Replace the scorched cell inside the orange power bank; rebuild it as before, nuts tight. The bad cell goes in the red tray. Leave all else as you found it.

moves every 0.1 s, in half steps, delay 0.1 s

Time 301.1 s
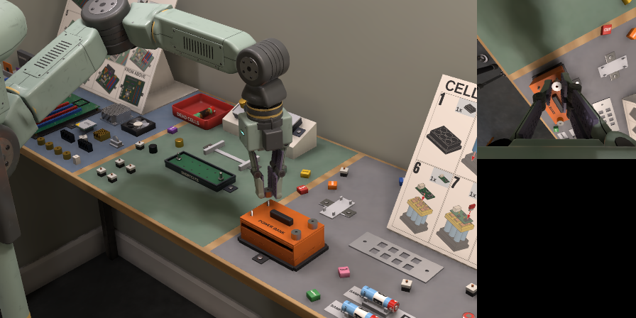C529 R504691562500600500595500531015e433629617

hold
R499506502500494500500
R499512502500488500500
R500512500
R500510500
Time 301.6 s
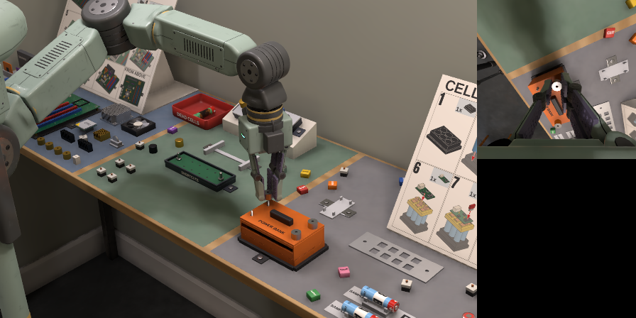C529 R504693562500600500593500536015e433629618

R500510500
R500510500
R500510500
R500510500
R500506500
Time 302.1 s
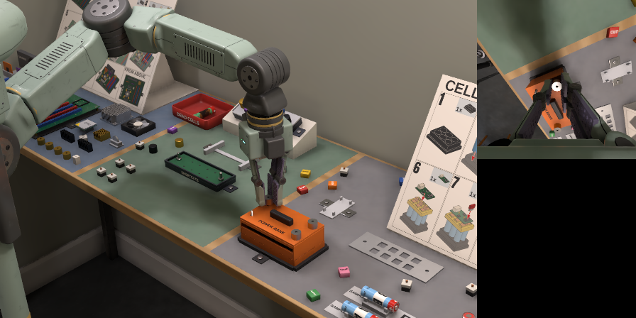C529 R504696562500600500593500536015e433631618

R500502500
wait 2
R500502500500550500500
R500502500500600500500
R500502500500618500500
R500502500500620500500
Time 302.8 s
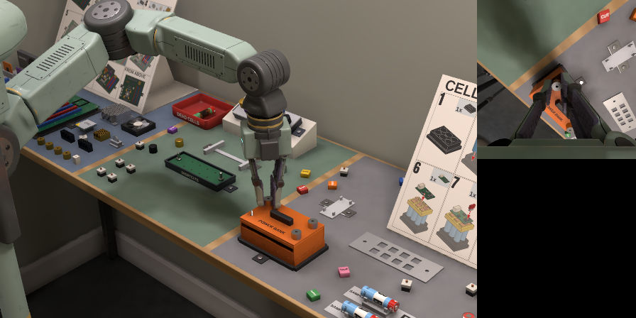C529 R504696562500600500599500490015e434634619

R500502500500620500500
R500502500500618500500e506534507
R500502500500620500500
R500502500499618502500
R500502500500616500500
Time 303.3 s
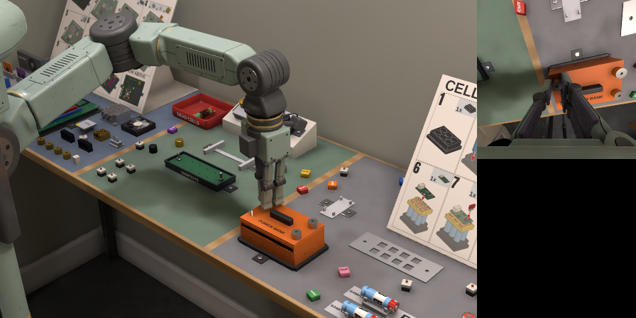C529 R504696563500600500534500406015e435641620

R501502498500622500500
R501502498500620500500
R501502498500620500500
R500502500500618500500
R500502500500618500500
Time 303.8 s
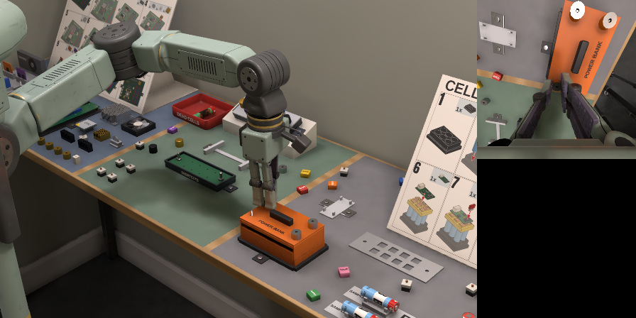C529 R504696562500600500429500429015e436646621

R500502500500618500500
R500502500500620500500e504520500
R500502500500618500500
R500502500500618500500
R500502500500618500500
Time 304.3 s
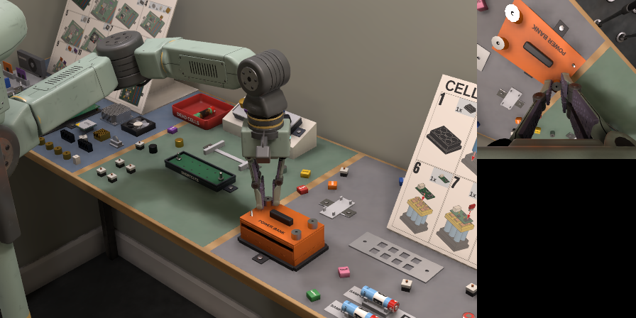C529 R504696562500600500405500532015e437650620

R500502500500620500500e498486499
R500502500500618500500
R500502500500618500500
R500502500500622500500
R500502500500610500510
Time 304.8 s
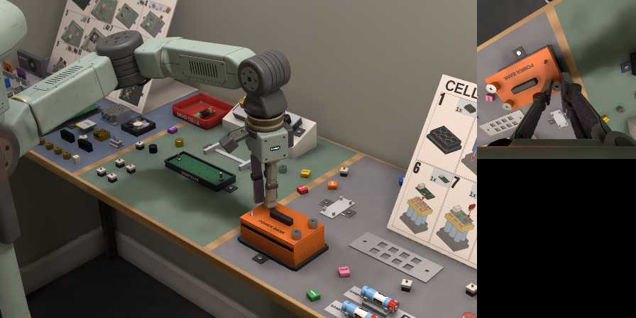C529 R504696562500600500488500599015e437650620

R500502500500570500508
R500502500500514500500
R500500500501452498500
R500498500500404500500
R500498500500386500500
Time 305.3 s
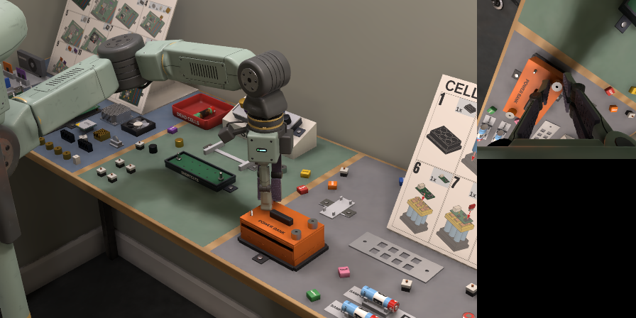C529 R504696562500600500504500600024e437649620

R502500501500380500500
R502500501500380500500
R500500500500380500500
R500500500500382500500
R500498500500382500500e498488499
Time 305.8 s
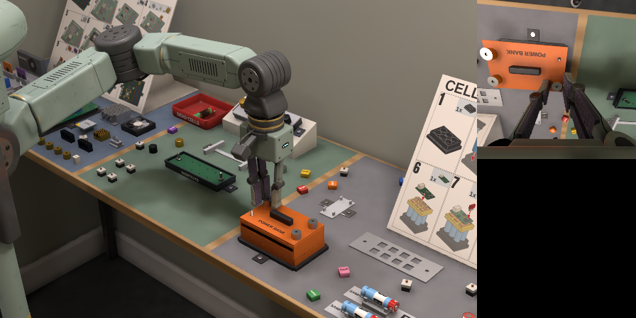C529 R504696562500600500412500548024e436644620

R499500502500382500500
R499500502500382500500
R500500500500380500500
R500500500500380500500
R499500502500382500500
